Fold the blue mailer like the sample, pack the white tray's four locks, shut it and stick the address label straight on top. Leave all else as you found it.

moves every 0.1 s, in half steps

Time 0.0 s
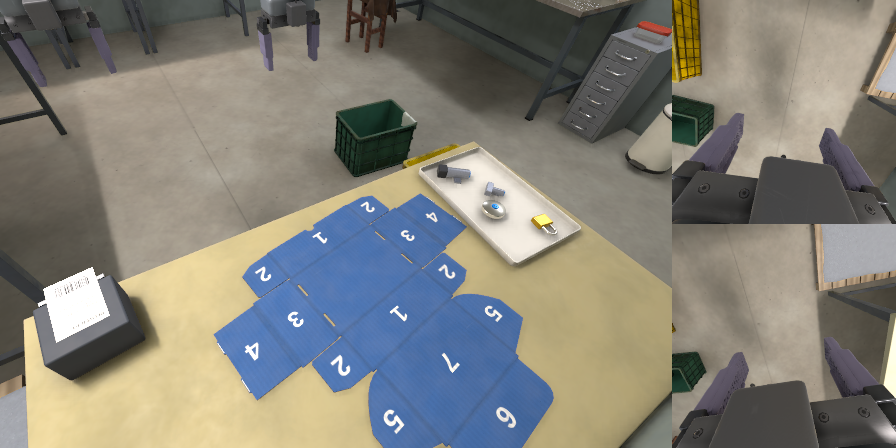C550 R392577395500600500414500448094e332481426 L478589441500600500414500448094e491564525

hold
hold
Le516500497
Le527498494
Le525498494
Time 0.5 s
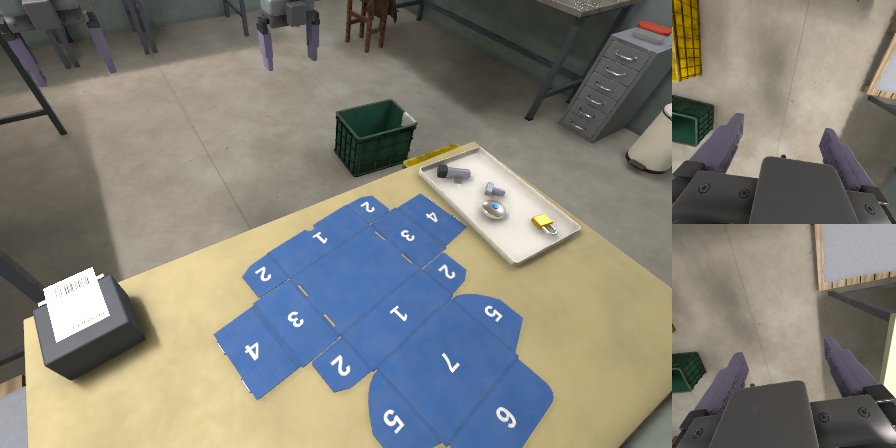C550 R392577395500600500414500448094e332481426 L478589441500600500414500448094e494564525

hold
hold
hold
B503496500
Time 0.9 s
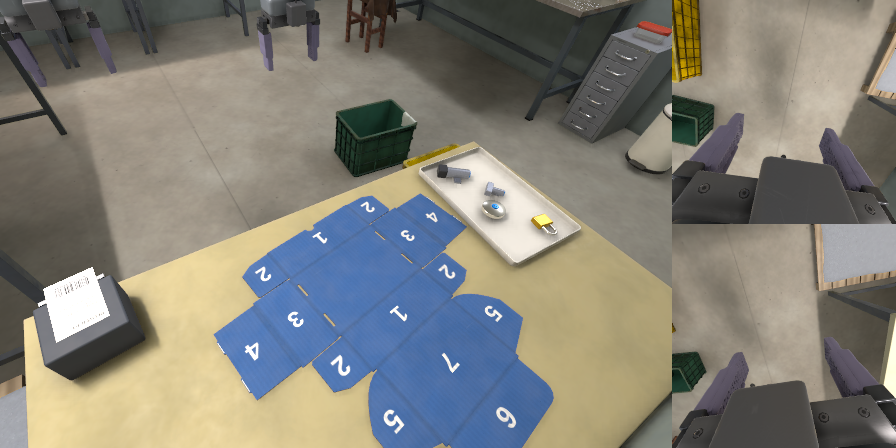C550 R392577395500600500414500448094e332481426 L478589441500600500414500448094e495564524

B509486500
B518474500
B525464501
B530457501
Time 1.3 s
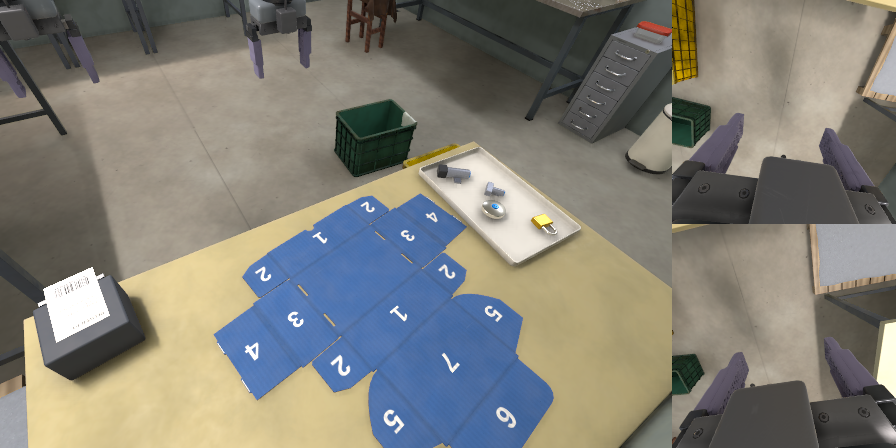C550 R388578384500600500415500448094e327481414 L473589430500600500415500448094e490564513

B532454500
B532453500
B530456501
B525463501
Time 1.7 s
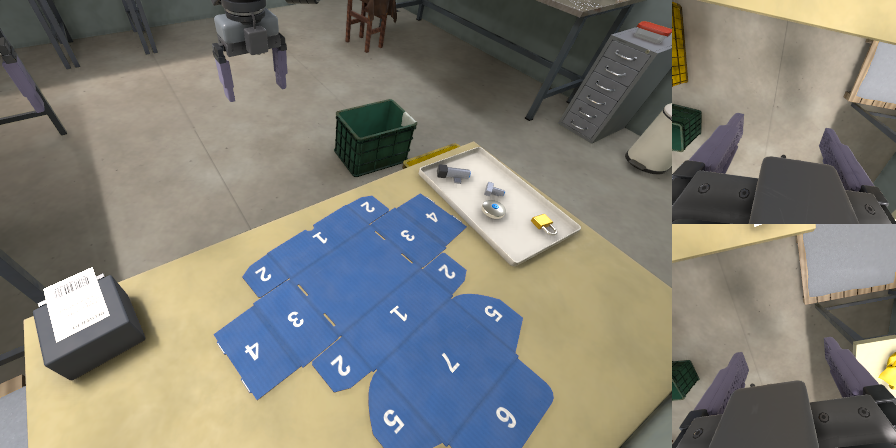C550 R377577361500600500415500448094e317481392 L463589407500600500415500448094e480564490

B519473500
B511485500
hold
hold
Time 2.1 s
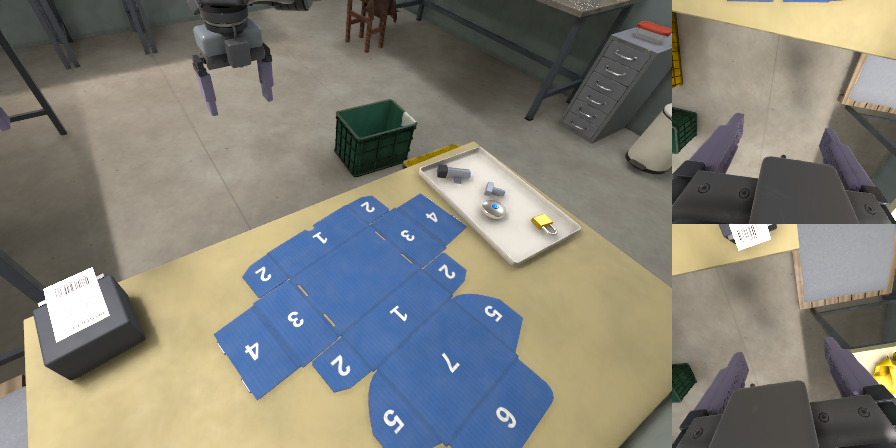C550 R374577351500600500415500448094e314481382 L459589397500600500415500448094e476564481

hold
hold
hold
hold
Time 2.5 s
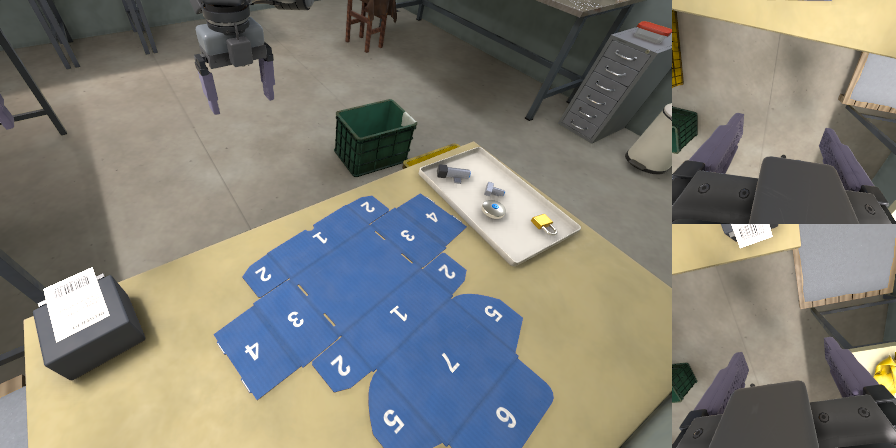C550 R374577352500600500415500448094e314481383 L459589398500600500415500448094e476564482

R526506498498498498500 L516500503498500498495
R555512494496498498500 L532502502496500498487
R581518492494498496500 L548502504494500498500
R593520489492496495500 L556502506492500495478
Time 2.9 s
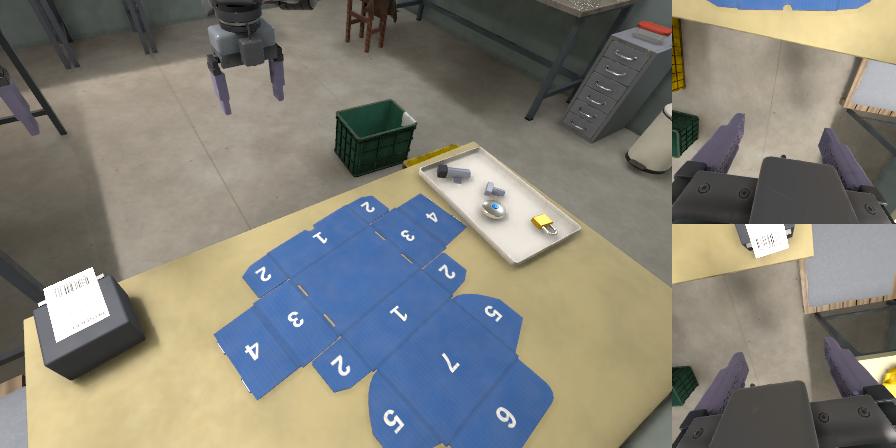C550 R385580351502600497415500447094e321480377 L466589399501600497415500448085e479565484

R599522490492496495500 L560504509492500495500
R601522490494496494500e584498456 L560504507492500495492
R601522490494496494500 L560502507492500495500
R599520488492496493500 L560502507492500495491
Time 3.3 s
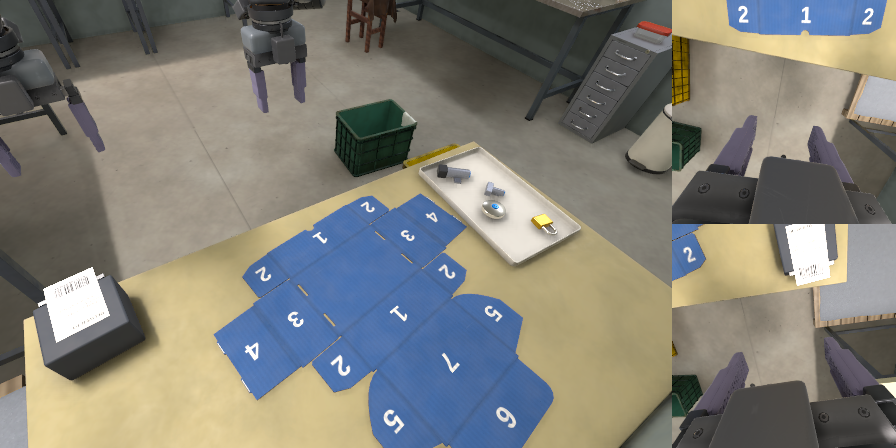C550 R407585349506600492417501444094e340480367 L479590401505600491415500448064e484566490

R599522490492496493500 L558504507492500495500
R599520490492496495500 L558504507492500495492
R599520490492496495500e588514481 L558502507492500495500
R599520490492496493500e585512489 L560502507492500493492
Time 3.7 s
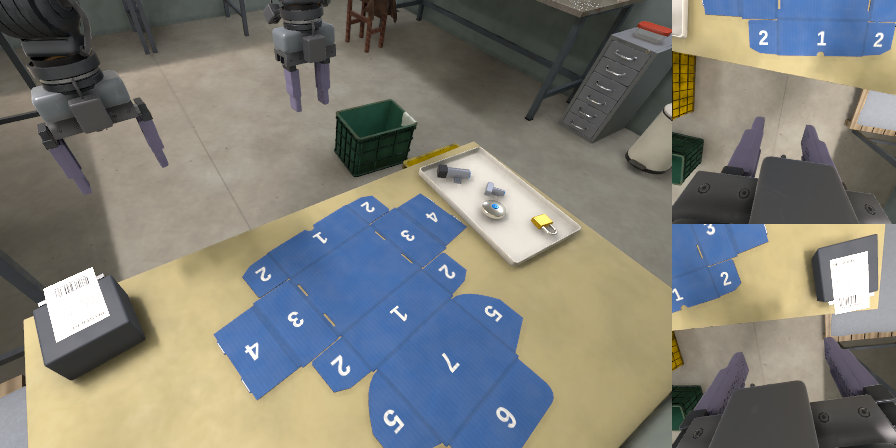C550 R429590346510599487419501442094e359484362 L492591402508599486415500448047e487567495

R599522490492496493500e583516494 L560502507492500493500
R599520490492496493497e584520499 L558504507492500495491e505500510
R599520490492494493500 L558502507492500495500e500496520
R599522490492494495500 L558504507492500495492
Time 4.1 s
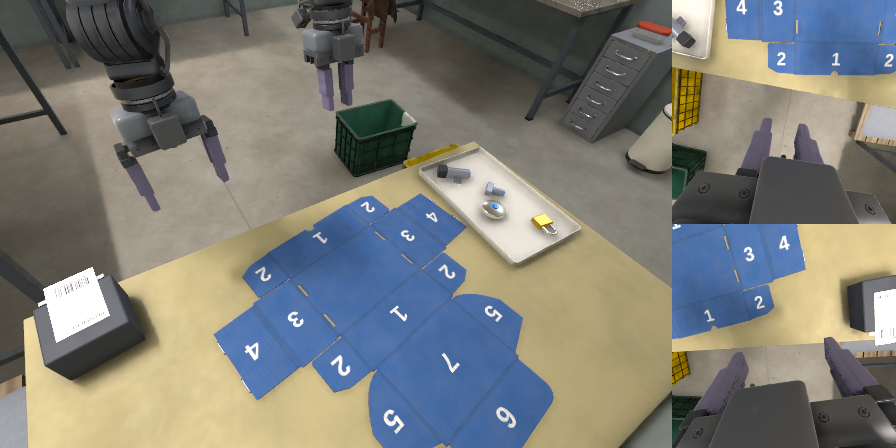C550 R451594344515597482421501439094e378488362 L505591403512597480415500448030e488567499

R599522490492496495500 L558502507492500495500
R601522490492496493500 L560502507492500495492
R599520490492496493500 L560502507492500495500
R597520490492496495500e586524535 L558504507492500495494
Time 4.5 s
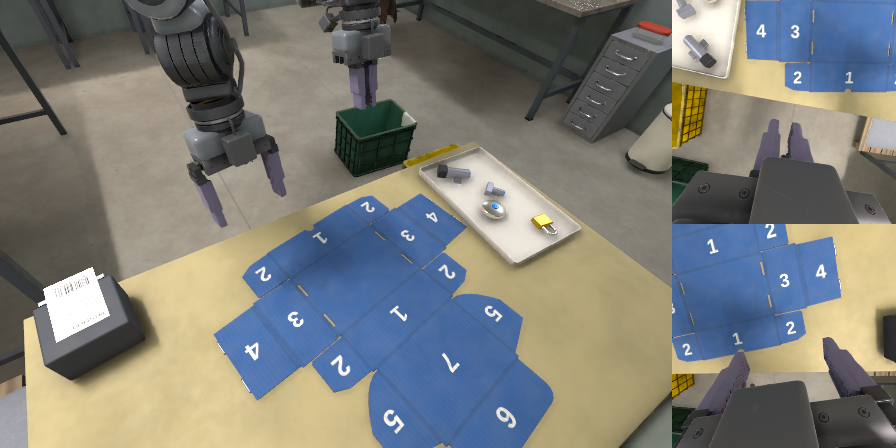C550 R474599342519596478423501436091e397495366 L518592405515595474414500448014e486568502

R599520490492496495500 L558502509492500493500
R597520490492496493500 L558502507492500493495
R583518492492498493500 L548502506494500496500
R561512493494498496500 L534502505496500498500
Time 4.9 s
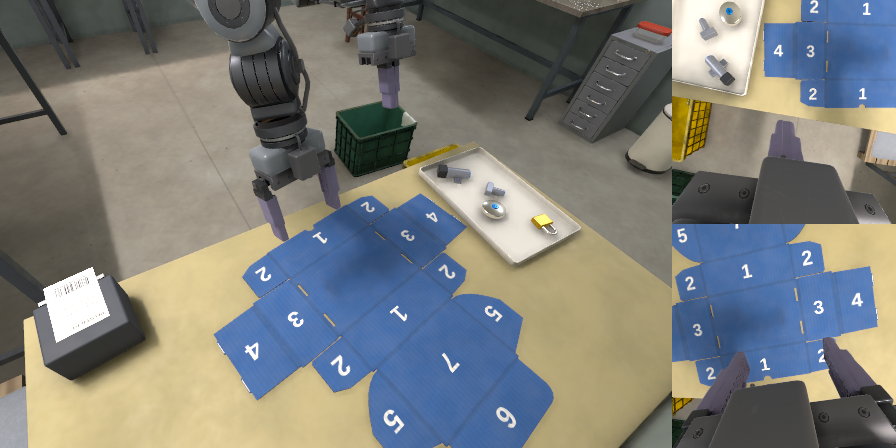C550 R495604340524593474425501434091e416502377 L530592406519593469414500448000e484568502

R533506495 L520502502
R508502497498500500500
R498500498 L498500498498500500500
hold
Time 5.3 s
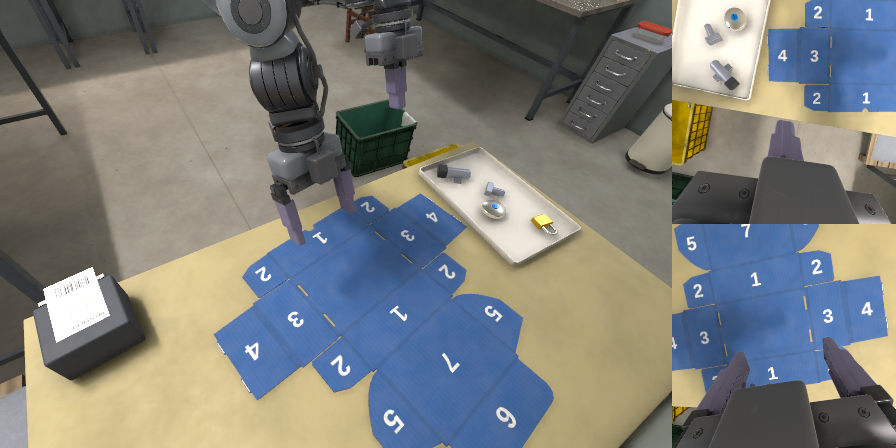C550 R499605339525593472425500434091e420504381 L533593406519593468414500448000e483568501

L500500502
hold
Re494510498
Re488526499 L500500500
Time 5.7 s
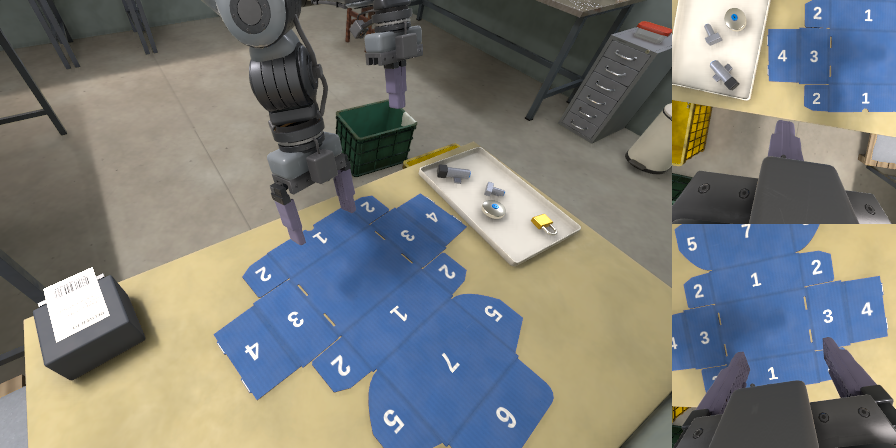C550 R499604339525593472425500434091e420505380 L533593407519593468414500448000e483568501

Re484534501
R500502500e486534503
Re486534503
Re486536505
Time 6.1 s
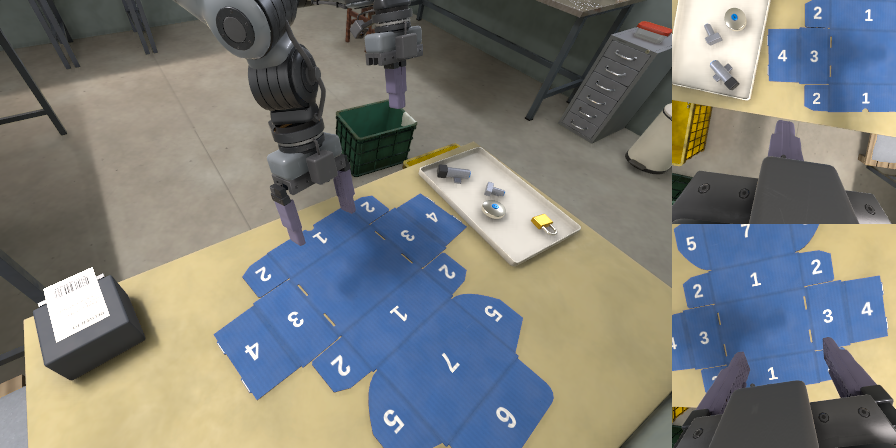C550 R499605339525593472425500434091e416512381 L533593407519593468414500448000e483568501

Re485536507
Re485534507
Re485534509
Re485536511
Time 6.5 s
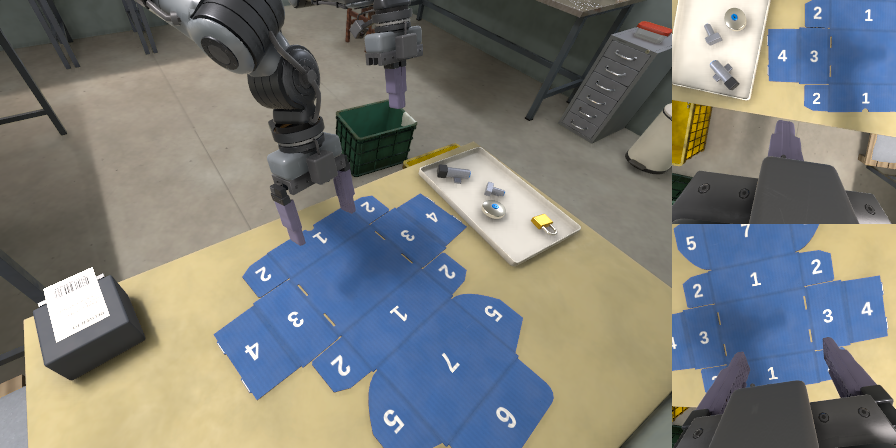C550 R499605339525593472425500434091e413520383 L533593407519593468414500448000e483568501

Re485536513
Re487538515
Re487538517
Re488538521
